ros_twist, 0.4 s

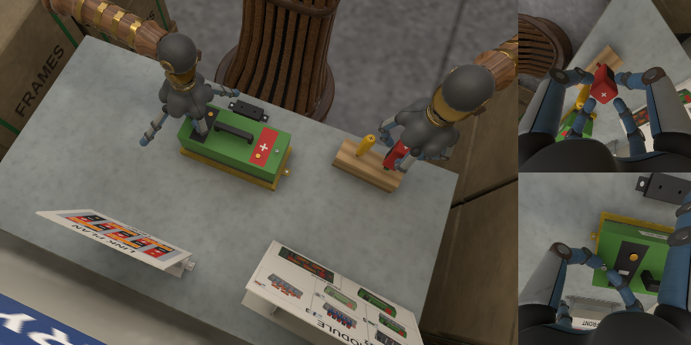R 584 -42 952, 6 -3 -100, 56 83 0, 18, tips 0 -19 163, 143 0 160, 0 18 163, -143 0 160. L 488 506 1044, 0 0 -100, 8 100 0, 57, tips 0 38 178, 38 0 178, 0 -38 178, -38 0 178. Base. Camera 941 303 1897, -29 -12 -95, -38 92 0

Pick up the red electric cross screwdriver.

right_twist: {linear: {x: 0.000, y: 0.000, z: 0.000}, angular: {x: 0.00, y: 0.00, z: 0.00}}
right_gripper: {position: 0.018}
right_thumb: {thumb_x: 0.000, thumb_y: 0.000, thumb_z: 0.000}
right_index: {index_x: 0.000, index_y: 0.000, index_z: 0.000}
right_middle: {middle_x: 0.000, middle_y: 0.000, middle_z: 0.000}
right_ring: {ring_x: 0.000, ring_y: 0.000, ring_z: 0.000}
left_twist: {linear: {x: -0.001, y: -0.003, z: -0.078}, angular: {x: 0.00, y: 0.00, z: 0.00}}
left_gripper: {position: 0.057}
left_thumb: {thumb_x: 0.000, thumb_y: 0.000, thumb_z: 0.000}
left_index: {index_x: 0.000, index_y: 0.000, index_z: 0.000}
left_middle: {middle_x: 0.000, middle_y: 0.000, middle_z: 0.000}
left_ring: {ring_x: 0.000, ring_y: 0.000, ring_z: 0.000}
cmd_vel: {linear: {x: 0.000, y: 0.000}, angular: {z: 0.000}}
